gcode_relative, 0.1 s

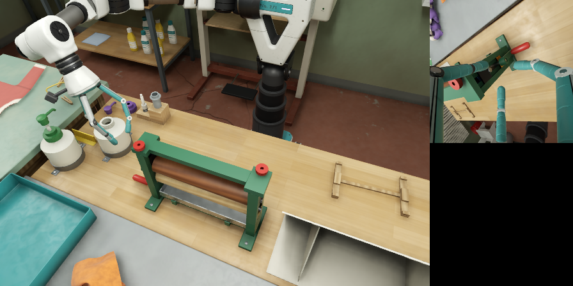R 675 -247 240, 10 43 -90, -82 -47 -32, 49, tips 0 -31 200, 27 15 200, -27 15 200. Base. Camera 1041 282 830, -58 -33 -75, -45 89 -5

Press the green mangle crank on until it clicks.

G91 G1 X0.0 Y0.0 Z0.0 A0.0 B0.0 C0.0 S49.0
